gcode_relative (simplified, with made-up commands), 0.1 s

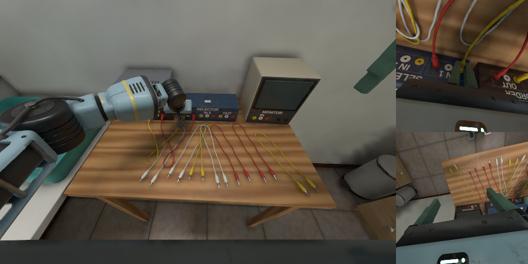R 397 -333 373, 0 0 -100, 0 100 0, 110. L 682 81 46, 44 -1 -90, 3 100 0, 10. Base. Head 0 49. Camera 198 1 482, 66 0 -75, 0 -100 0

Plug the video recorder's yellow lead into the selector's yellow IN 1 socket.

T2 G91 G1 X0.0 Y0.0 Z0.0 A0.0 B0.0 C0.0 S0.0
